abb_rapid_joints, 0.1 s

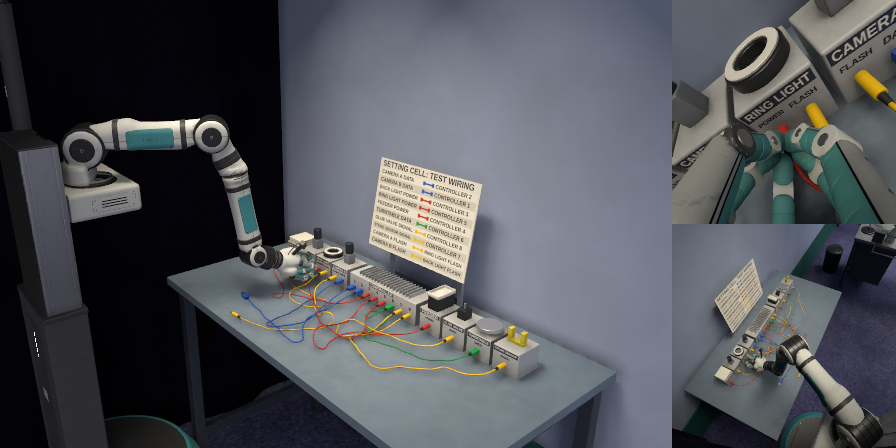R joints 28 80 90 150 57 5, 692 -211 865, 91 0 -43, -43 1 -91, 9, tips 0 -9 145, 10 -3 146, 10 10 147, -9 11 147, -10 -2 146. Torso joints 878. Base. Camera -465 -1829 1748, 58 74 -34, 79 -62 0
MoveAbsJ [27.7,80.4,90.5,149.6,56.9,5.5], vmax, fine, tool0;
g_MoveTo 8.8;
Set_thumb [0.0,-9.4,145.4];
Set_index [9.8,-2.5,145.6];
Set_middle [9.6,10.4,146.9];
Set_ring [-8.6,10.7,146.8];
Set_little [-10.0,-2.3,145.6];
Set_torso [877.8];
Set_base [0.0,0.0,0.0];

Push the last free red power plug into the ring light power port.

MoveAbsJ [27.1,81.0,88.6,149.9,56.6,6.0], vmax, fine, tool0;
g_MoveTo 0.0;
Set_thumb [0.0,-5.7,143.1];
Set_index [2.9,-0.9,141.9];
Set_middle [2.7,3.7,142.1];
Set_ring [-2.5,2.9,142.1];
Set_little [-4.1,-1.5,142.5];
